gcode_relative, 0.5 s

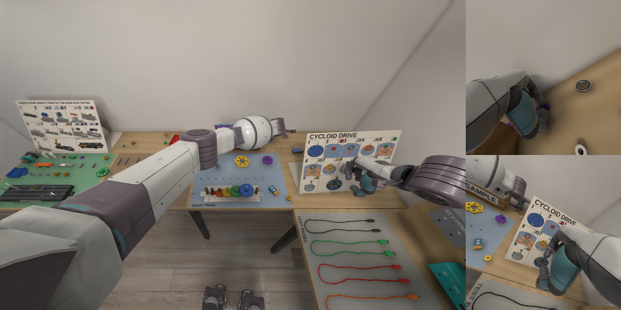R 465 -366 213, 0 0 -100, 100 1 0, 11, tips 24 36 133, 26 80 135, 9 54 93. L 905 -106 2, 14 3 -99, -97 -20 -14, 1, tips 24 -42 133, 27 -72 136, 9 -54 82. Base. Head 9 50. Camera 123 12 710, 64 10 -76, 15 -99 0

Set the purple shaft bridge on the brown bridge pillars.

T1 G91 G1 X0.0 Y0.0 Z0.0 A0.0 B0.0 C0.0 S10.9
T2 G91 G1 X-11.5 Y-54.2 Z1.3 A-0.1 B0.2 C-5.2 S0.0
T2 M100 (thumb) -0.3 -1.9 -0.8
T2 M100 (middle) 0.0 -2.0 -3.2
